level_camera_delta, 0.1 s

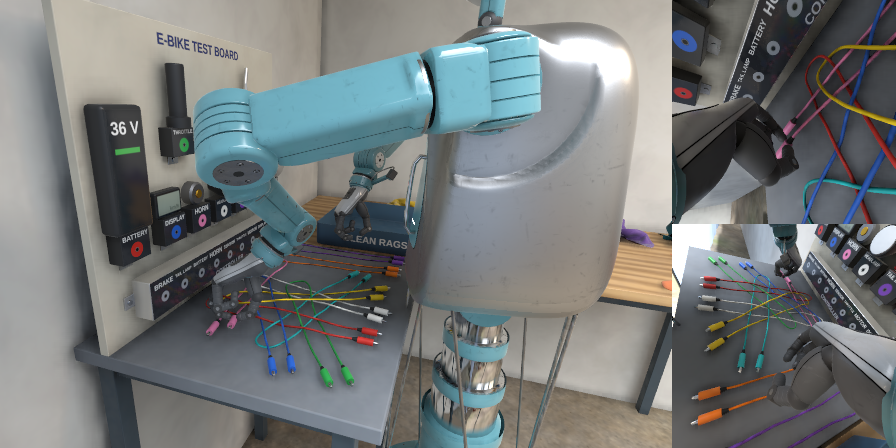R 68 342 956, 27 95 -16, -85 16 -51, 12, tips 17 28 106, 18 66 108, 6 43 74. L -179 404 636, -2 94 -33, 100 0 -4, 2, tips 18 -34 107, 18 -57 107, 6 -44 63. Base. Camera 429, 1 30 95, 100 -4 0

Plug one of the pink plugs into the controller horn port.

R500500500500500500501t500500500i500500500m500500501 L500500490501491500498t500488492i502510494m500499499 B500500500
